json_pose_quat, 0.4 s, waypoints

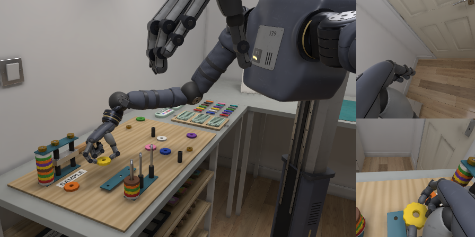R 577 -136 934, -14 44 -89, 95 31 0, 26, tips 17 19 107, 16 75 107, 6 45 63, -10 42 56, -22 42 51. L 480 414 1362, 0 0 -100, -100 0 0, 96, tips 15 12 123, 21 -106 124, 4 -106 125, -13 -107 122, -28 -104 102. Camera 623 767 1423, -29 -89 -35, -96 29 4
{"right": {"position": [0.577, -0.136, 0.934], "rotation": [0.192, -0.570, -0.786, -0.142], "gripper": 0.026, "thumb": [0.017, 0.019, 0.107], "index": [0.016, 0.075, 0.107], "middle": [0.006, 0.045, 0.063], "ring": [-0.010, 0.042, 0.056], "little": [-0.022, 0.042, 0.051]}, "left": {"position": [0.480, 0.414, 1.362], "rotation": [0.000, 0.707, -0.707, 0.000], "gripper": 0.096, "thumb": [0.015, 0.012, 0.123], "index": [0.021, -0.106, 0.124], "middle": [0.004, -0.106, 0.125], "ring": [-0.013, -0.107, 0.122], "little": [-0.028, -0.104, 0.102]}}

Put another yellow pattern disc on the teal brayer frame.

{"right": {"position": [0.552, -0.104, 0.969], "rotation": [0.215, -0.440, -0.865, -0.110], "gripper": 0.010, "thumb": [0.017, 0.027, 0.105], "index": [0.017, 0.068, 0.105], "ring": [-0.011, 0.042, 0.056], "little": [-0.021, 0.041, 0.051]}}
